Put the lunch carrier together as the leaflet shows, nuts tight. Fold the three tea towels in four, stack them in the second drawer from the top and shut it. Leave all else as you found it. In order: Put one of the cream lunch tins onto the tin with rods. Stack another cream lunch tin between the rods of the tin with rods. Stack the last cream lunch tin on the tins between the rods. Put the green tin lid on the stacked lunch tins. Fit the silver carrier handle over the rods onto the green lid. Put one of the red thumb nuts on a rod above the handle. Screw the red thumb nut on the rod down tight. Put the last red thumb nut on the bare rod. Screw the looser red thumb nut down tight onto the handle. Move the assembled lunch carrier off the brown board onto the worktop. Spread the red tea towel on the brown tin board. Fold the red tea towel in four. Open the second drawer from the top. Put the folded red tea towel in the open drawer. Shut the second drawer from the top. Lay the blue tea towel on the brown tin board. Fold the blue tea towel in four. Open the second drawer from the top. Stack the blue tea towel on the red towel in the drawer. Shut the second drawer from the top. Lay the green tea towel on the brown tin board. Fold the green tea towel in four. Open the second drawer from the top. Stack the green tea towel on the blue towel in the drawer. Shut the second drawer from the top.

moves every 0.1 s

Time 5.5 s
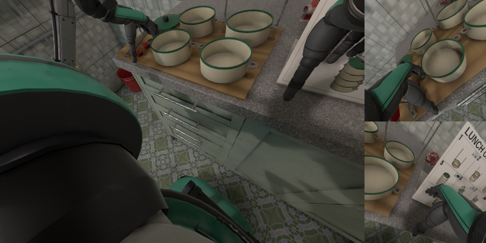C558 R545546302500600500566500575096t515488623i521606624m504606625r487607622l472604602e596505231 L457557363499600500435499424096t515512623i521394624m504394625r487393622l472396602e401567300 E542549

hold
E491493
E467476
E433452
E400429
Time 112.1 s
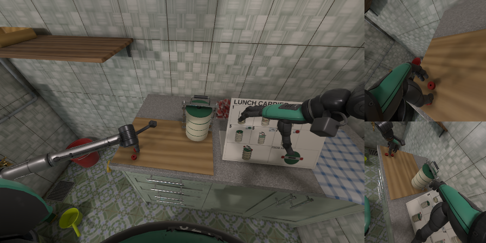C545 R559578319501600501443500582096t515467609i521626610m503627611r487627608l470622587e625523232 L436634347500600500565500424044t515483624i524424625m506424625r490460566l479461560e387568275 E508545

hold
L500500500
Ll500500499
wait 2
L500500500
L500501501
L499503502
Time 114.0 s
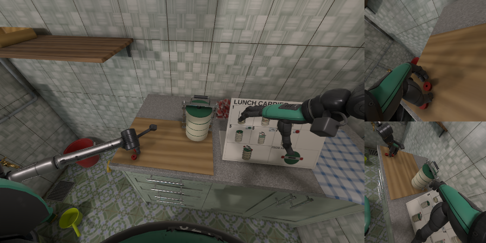C545 R559578319501600501443500582096t515467609i521626610m503627611r487627608l470622587e625523232 L435641348500600501565500424039t515480624i524426625m506426625r490460566l479461559e389570275 E508545

hold
hold
Lt500495500i500504501m500504501
hold
Lt500495500i500504500m500504500
Lt500496500i500506500m500506500
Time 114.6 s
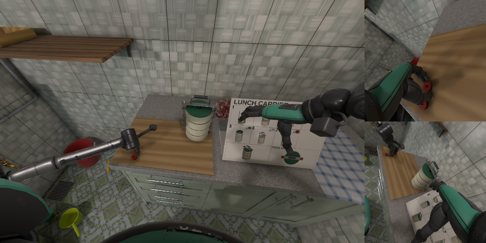C545 R559578319501600501443500582096t515467609i521626610m503627611r487627608l470622587e625523232 L435641348500600501565501424031t515475624i524430626m506428626r490460566l479461559e389570275 E508545

Lt500496500i500506500
Lt500496500i500505500m500506500
Lt500496500i500506500m500506500
Lt500496500i500506500m500506500
Lt500501500i500501500m500507500
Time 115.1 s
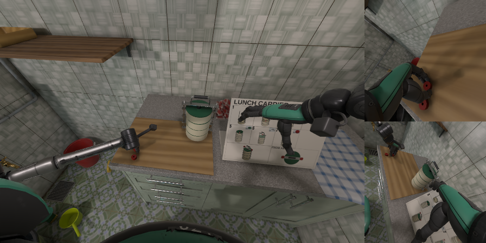C545 R559578319501600501443500582096t515467609i521626610m503627611r487627608l470622587e625523232 L435641349500600501565501424022t515471625i524437626m507432626r490460566l479461559e389570275 E508545

Lm500507499
Lm500507499
Lm500507499
hold
Lt500493499i500504499m499503499r500500499
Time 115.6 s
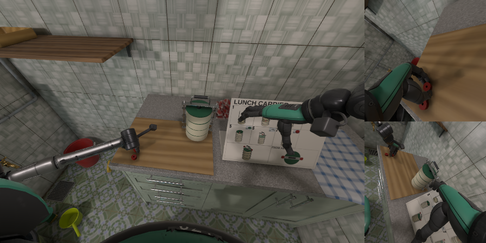C545 R559578319501600501443500582096t515467609i521626610m503627611r487627608l470622587e625523232 L435641349500600501565501424022t515474625i524437626m507437626r490460566l479461559e389570275 E508545

Lt501487497i499506498m499505497r500500497l500500498
Lt501483495i499508497m499507496l501500497
Lt501486496i499506498r500500497
Li499507498m500508497r500500497l501499497
Lr500500497
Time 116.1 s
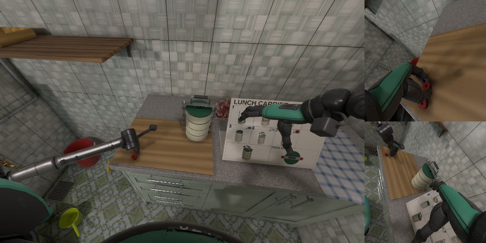C545 R559578319501600501443500582096t515467609i521626610m503627611r487627608l470622587e625523232 L435641348500600501565501424017t516470624i524439625m506437625r490460562l479460556e389570275 E508545

Lt500487496r500500497l500500498
Lr500500497l500500498
hold
Lr500499497l500499498
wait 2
Lr499499499l500499499
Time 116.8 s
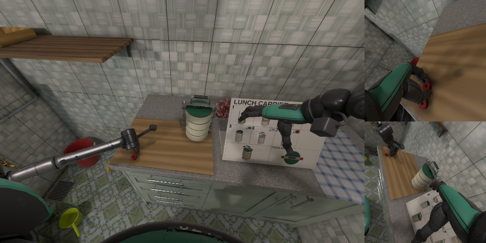C545 R559578319501600501443500582096t515467609i521626610m503627611r487627608l470622587e625523232 L435641348500600500565500424017t515470624i524440625m507437625r490459557l478459552e389570275 E508545

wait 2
L500499500r500498499
L500497500
L500494500t501489497i499505499m499507498l500500499
L500490500t501491498i499504499m499506498
L500488500
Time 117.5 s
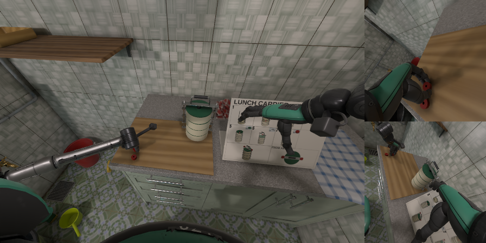C545 R559578319501600500443500582096t515467609i521626610m503627611r487627608l470622587e625523232 L435639348500600500565500424017t515470624i524439625m506437626r490457556l478458551e389569275 E508545

L500485500e497493503
L502481501500499500500e498492505
L506475502
L510469503499498500500
L513464504499497500500
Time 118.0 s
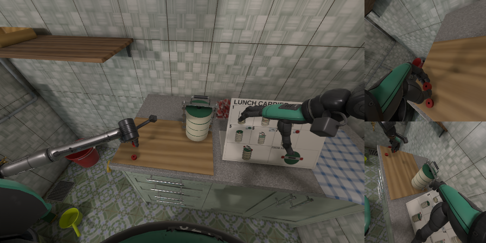C545 R560578319501600501443500582096t515467609i521626610m503627611r487627608l470622587e625523232 L438627349500600500567500425018t515471624i523439625m506437626r490457556l478458551e388566277 E508545

L514461505500497500500t501489497
L514461505500498500500t501488497i499505499m500507498
L514461505500498501500t500489497m500506498
L514461505500497501500t500490498i500504499
L515462505500497500500t500489497e514496520
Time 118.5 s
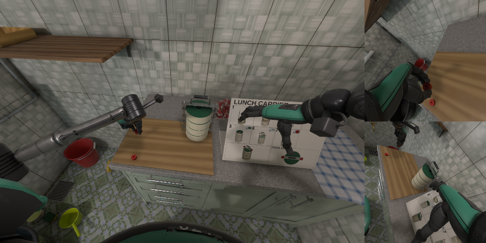C545 R559578319501600500443500582096t515467609i521626610m503627611r487627608l470622587e625523232 L446606351500600500570500429017t515471624i523439626m506437626r490457556l478458551e394566285 E508545

L516463507500497500500t501490498
L519465509500497500500e519490525
L523467510500497500500e516472530
L526471512499497500500e516459533
L527474515499497500500e519459530
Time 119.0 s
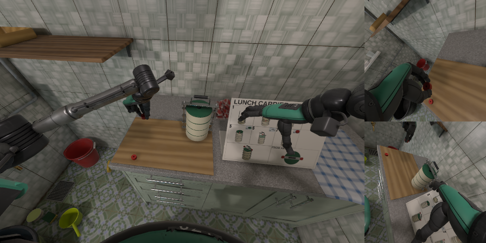C545 R559578319501600501443500582096t515467609i521626610m503627611r487627608l470622587e625523232 L457588356500600500575500433017t515471625i524440625m506437626r490457556l478458551e402555299 E508545

L529477517500498500500t501488496i499505498e525467526
L531479518500498500500t501486496i499506498m500507497e529472523
L532483519500497500500t501488496i499505498e533479520
L533485520500497500500t501487496e535482517
L534486520500498500500t501486496i498506498e537479515
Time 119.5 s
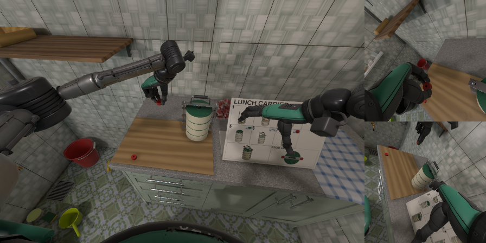C545 R559578319501600501443500582096t515467609i521626610m503627611r487627608l470622587e625523232 L474577366500600499578500437017t515471624i524440625m507437626r490457556l478458551e419541311 E508545

L533488520501498500500e537478512
L533488520501497500500e538474509
L532488519500497500500e541474507
L527495515e534487503
L522501511e527497501
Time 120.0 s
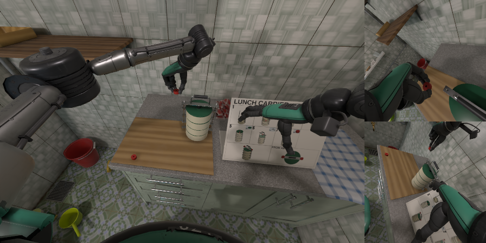C545 R559578319501600500443500582096t515467609i521626610m503627611r487627608l470622587e625522232 L489571376500600499581500441017t515470624i523440625m507437626r490457556l478458551e440529316 E508545

L516511507501500499500e519503501
L513516504t500491498i500504499m500505498
L510517502
L507515501
L503513500
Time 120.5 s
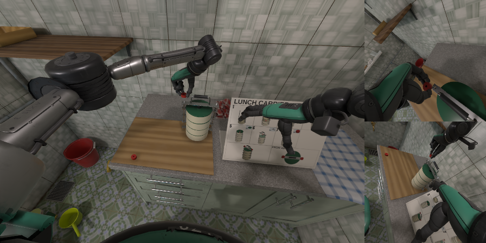C545 R559578319501600501443500582096t515467609i521626610m503627611r487627608l470622587e625522232 L497579379500600500581500441018t515471624i524440625m507437626r490457556l478458551e447532316 E508545

L501509500
L500505500
L499503500
L499502500
hold
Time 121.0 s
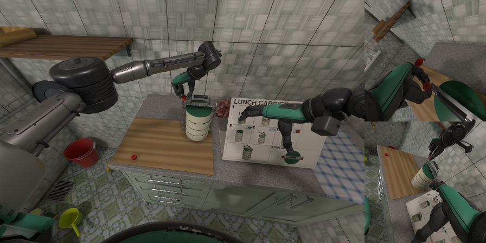C545 R559578319501600501443500582096t515467609i521626610m503627611r487627608l470622587e625523232 L497582379500600500581500441018t515471624i524440625m507437626r490457556l478458551e448533316 E508545

hold
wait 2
L500501500501500501500
L500502501
L500502502501500501500
L500502502501500501500t501490498
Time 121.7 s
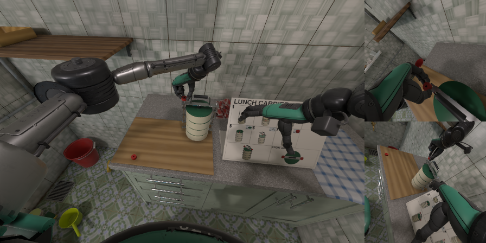C545 R559578319501600501443500582096t515467609i521626610m503627611r487627608l470622587e625523232 L497583380499600501581501441018t515471624i524440625m507437626r490457556l478458551e448534316 E508545

L500501501501500501500
hold
L499500500501500500500
hold
hold
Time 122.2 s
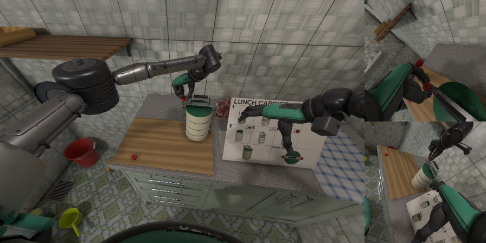C545 R559578319501600501443500582096t515467609i521626610m503627611r487627608l470622587e625523232 L497583380498600503581503441018t515471625i524440625m507437626r490457556l478458551e448534316 E508545

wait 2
L500500500
L500501500
hold
L500501500
L500501500
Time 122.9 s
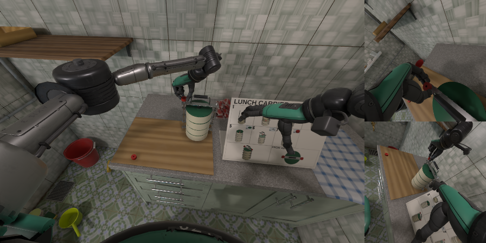C545 R559578319501600501443500582096t515467609i521626610m503627611r487627608l470622587e625523232 L497584380498600503581503441018t515471625i524440625m507437626r490457556l478458551e448534316 E508545

L500501500
L500501500
hold
Lt502490497m499506498
hold
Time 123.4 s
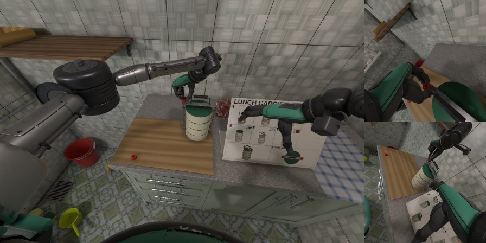C545 R559578319501600501443500582096t515467609i521626610m503627611r487627608l470622587e625523232 L497584380498600503581503441017t515471624i524439625m506437626r490457556l478458551e448534316 E508545

hold
L500500499500503500500
L500500499500508500500
L500500500500512500500
L500499500500515500500
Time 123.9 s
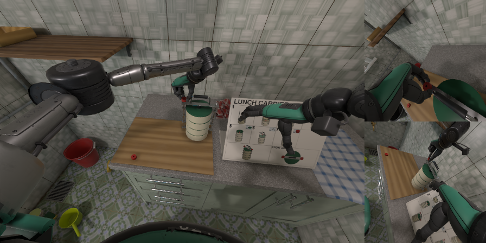C545 R559578319501600501443500582096t515467609i521626610m503627611r487627608l470622587e625523232 L497584380498600503572503431017t516471624i524439625m506437626r490457556l478458551e445534316 E508545

L499499499500517500500
L500500499500517500500
L500500500500517499500
L500500500500517499500e482495499
L500500499500516500500t500490498
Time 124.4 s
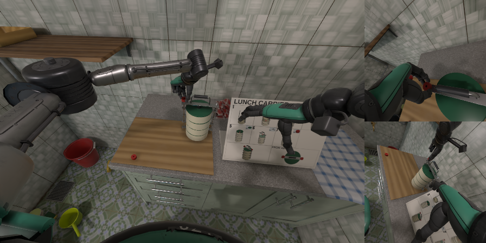C545 R559578319501600500443500582096t515467609i521626610m503627611r487627608l470622587e625523232 L497584380500600503547503412017t516471624i524439625m506437626r490457556l478458551e435534316 E508545

L500500499500516500500
L500500499500517500500
L500500500500517499500
L500500500500517499500
L500500499500517500500
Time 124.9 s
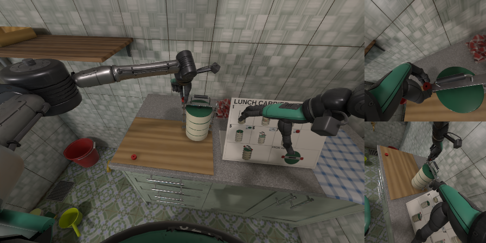C545 R559578319501600500443500582096t515467609i521626610m503627611r487627608l470622587e625523232 L498585380501600503517503402017t516471625i524439625m506437626r490457556l478458551e427534314 E508545

L500500499500517500500
L500499500500516500500
L500499500500513500500
L500499500500509499500
L500500499500505499500
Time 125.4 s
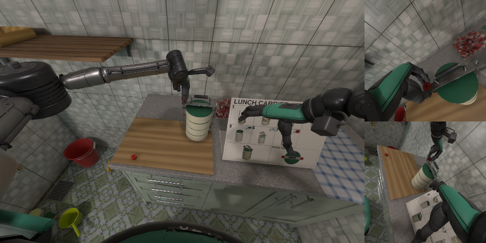C545 R559578319501600501443500582096t515467609i521626610m503627611r487627608l470622587e625523232 L498585380501600503493503400017t515471625i524439625m506437626r490457556l478458551e421534313 E508545

hold
hold
L500500500500504500500t499490497
L500500500500508500500e496497499
L500499499500512500500
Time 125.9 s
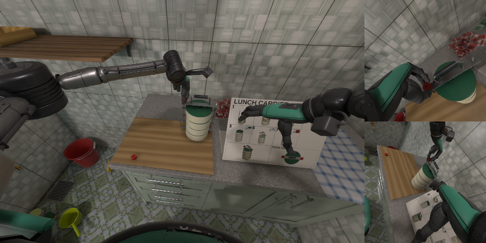C545 R559578319501600500443500582096t515467609i521626610m503627611r487627608l470622587e625522232 L498585380502600503485503401017t514471624i524440625m506437626r490457556l478458551e419534312 E508545

L500499499500516500500
L500500500500518500500
L500500500500518499500
L500499500501518499500
L500500500501518500500
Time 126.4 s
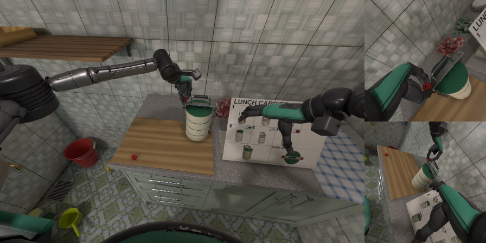C545 R559578319501600501443500582096t515467609i521626610m503627611r487627608l470622587e625522232 L498585380502600502456503410017t514471624i524440625m506437626r490457556l478458551e415535310 E508545

L500500499500518500500
L500500500500518499500t502490498
L500500500500519499500e498500499
L500500500500519500500
L500499500500518500500
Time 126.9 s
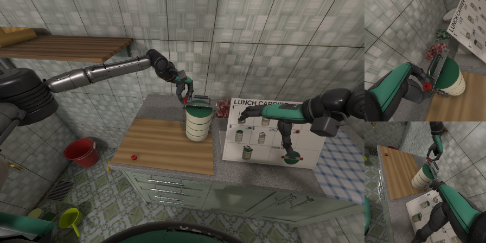C545 R560578319501600501443500582096t515467609i521626610m503627611r487627608l470622587e625523232 L498585380503600501426503433017t515471625i524440625m506437626r490457556l478458551e413536310 E508545

L500501500500517500500
L500500500501514500500
L500499500501511500500
L500500499500506500500
hold
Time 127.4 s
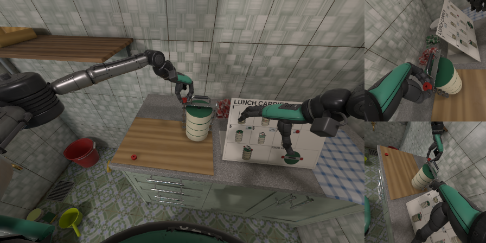C545 R559578319501600500443500582096t515467609i521626610m503627611r487627608l470622587e625523232 L498586380503600501414503449017t515471625i524440625m506437626r490457556l478458551e415539310 E508545

hold
hold
hold
Lt500492498i499503499m500504498
Lt500497500i500501500m500501500
Lt500501500i500499500m500499500
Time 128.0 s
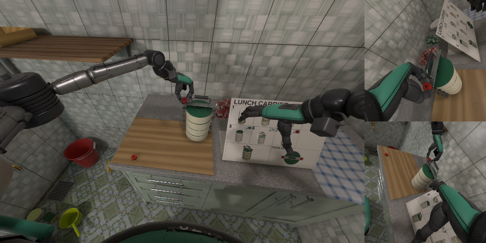C545 R559578319501600501443500582096t515467609i521626610m503627611r487627608l470622587e625523232 L498586380503600501414503449018t515471625i524440625m506437626r490457556l478458551e415539310 E508545

Lt500501500i500499500m500499500
Lt500502500i500498500m500498500
Lt500502500i500497500m500497500
Lt500504500i500493500m500495500r500501501l500501501
Lt500502500i500492500r500500503
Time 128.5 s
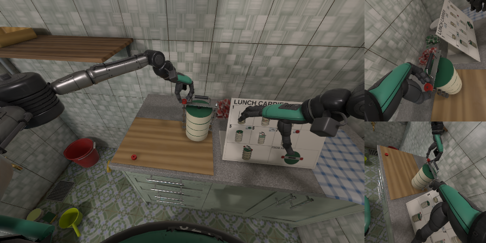C545 R559578319501600501443500582096t515467609i521626610m503627611r487627608l470622587e625523232 L498586380503600501414503449025t515475625i524436625m506433626r490457556l478459551e415539310 E508545

Lm500498499r500501504l500501504
Lt500499499i500498500r500503504
Li500501500r500502506l501501506
hold
Lr500500504l501500503
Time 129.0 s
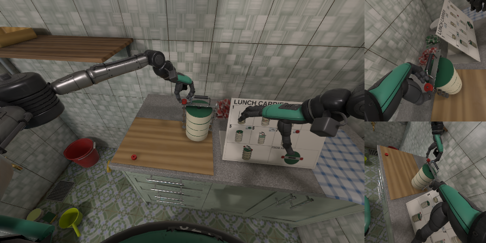C545 R559578319501600500443500582096t515467609i521626610m503627611r487627608l470622587e625523232 L498586380503600501414503449029t515475624i524431625m506432625r490460563l478460557e415539310 E508545

Ll500500502
Lr500500502
L500499500500499500500
L500500500500494500500
L500500500500487500500l501501501
L500500500500479501500
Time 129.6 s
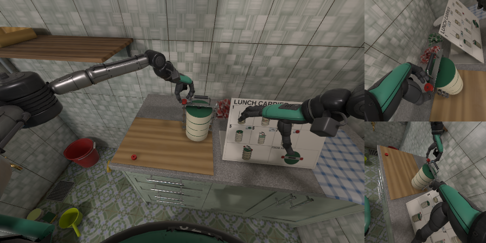C545 R559578319501600500443500582096t515467609i521626610m503627611r487627608l470622587e625523232 L498586380503600501420503441028t515475624i524432625m506432625r490460566l478461559e414538310 E508545

L500500499499473501500
L500499499500471500500
L500500500500470500500e504492502
L500500501500469500500
L501499500500469500500
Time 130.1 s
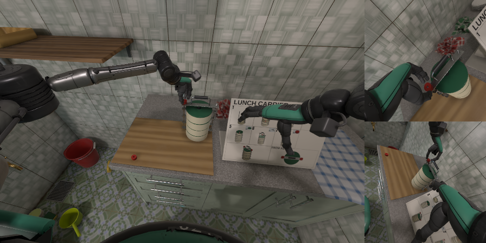C545 R559579319501600501443500582096t515467609i521626610m503627611r487627608l470622587e625523232 L497586380502600502461503408028t515475624i524432625m506431625r490460566l479461560e415535311 E508545

L501500500500469500500
L500499500499470500500e519494507
L500500500499470500500
L500500500500469501500
L500498501500469501500
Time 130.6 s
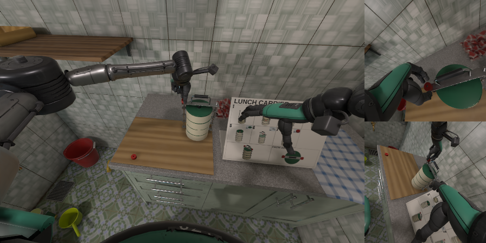C545 R559577319501600501443500582096t515467609i521626610m503627611r487627608l470622587e625522232 L497584380501600503517503401028t515475624i524432625m506431625r490460566l479461560e425532314 E508545

L500499501500470500500
L500500501500470500500
L500500500500471500500e532500504
L500500500499476501500
L500500500499483501500
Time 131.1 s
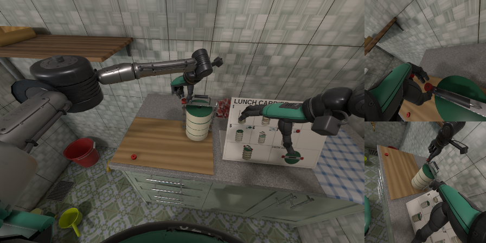C545 R559578319501600501443500582096t515467609i521626610m503627611r487627608l470622587e625522232 L497584380499600503564503424028t515475624i524432625m506431625r490460566l479461560e440533316 E508545

L500500500500491500500
hold
hold
hold
hold
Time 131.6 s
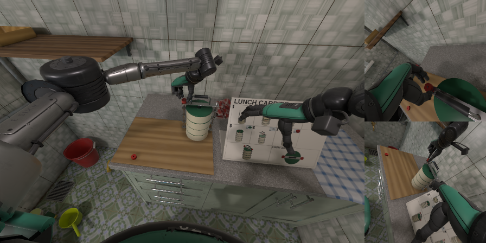C545 R559578319501600501443500582096t515467609i521626610m503627611r487627608l470622587e625522232 L497585380499600503570503429028t515475624i524432625m506431625r490460566l479461560e443533316 E508545

hold
hold
L500500500
hold
L500500500
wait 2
Lt500496500i500505500m500505500
Lt500490500i500511500m500511500
Lt500489500
Lt501498499i500500499m500500499r500500499l500500499
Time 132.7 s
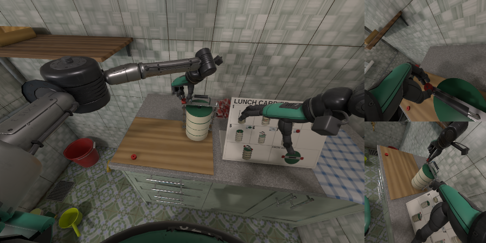C545 R559578319501600501443500582096t515467609i521626610m503627611r487627608l470622587e625522232 L497584380499600503570503429016t515470625i524440626m506438626r490460566l479461560e443533316 E508545

Lt501496498i499498499m500500498r500500498l500499498
Lr500500497l500500497
Lt501491499i500504500m500505499r500500497
Lr500500497l500500498
hold
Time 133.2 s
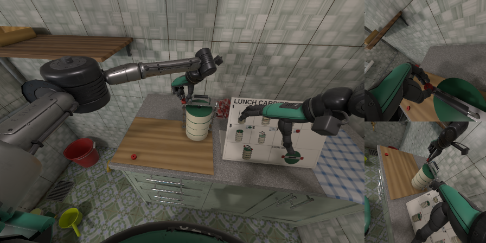C545 R559578319501600501443500582096t515467609i521626610m503627611r487627608l470622587e625522232 L497584380499600503570503429015t515469624i523440625m506437625r490460563l479461557e443533316 E508545

Lm500505499r500499498l500499498
Lt500494498i500501500
Lt500494498i499502499m500505498r500499498
Lt500494498m500505498r500499498l501499498
Lt500492498i499502499m500506498r500499498
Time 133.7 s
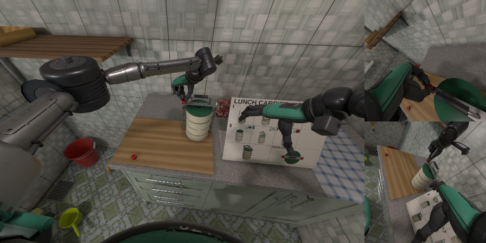C545 R559578319501600501443500582096t515467609i521626610m503627611r487627608l470622587e625522232 L497584380499600503570503429008t516465623i523443624m506439625r490459560l479460554e443533316 E508545

Lt501491497i500502499r500499498
Lt501490496i500503499m499507497r500499498l500499498
L500502500500503500500t501489496r499499498
L500502500500508500500r499499498
L500502500500514500500
L500502500500521500500
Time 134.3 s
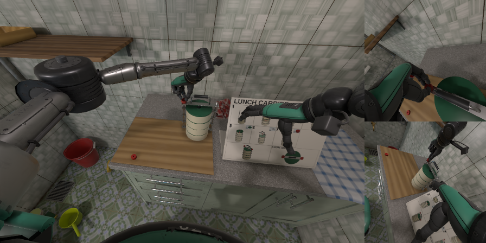C545 R559578319501600501443500582096t515467609i521626610m503627611r487627608l470622587e625522232 L497584380499600503562503422008t516465623i523444624m506439625r490457557l478458552e440533316 E508545

L500502500500525500500
L500502500500527500500e474497497
L500502500500527500500
L500502499500526500500
L500502499500526500500
